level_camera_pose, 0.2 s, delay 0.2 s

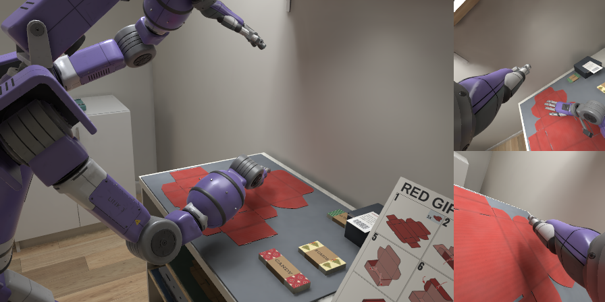R 85 571 1070, 6 95 31, 29 -31 91, 29, tips 55 104 74, 27 142 100, 4 153 101, -18 145 97. L 8 155 1044, 0 100 0, -88 0 -48, 30, tips 55 -104 74, 26 -144 96, 5 -153 102, -18 -145 98. Base. Camera 1411, 1 37 93, 100 -2 0
R521643517506595531529469591029t500500500i500500500m500500500r500500500 L502539511500600500412500452030t500500500i500500500m500500500r500500500 B500500500

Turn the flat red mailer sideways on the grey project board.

R513644529506595530520469593029i500503496r500499501 Lm500501501
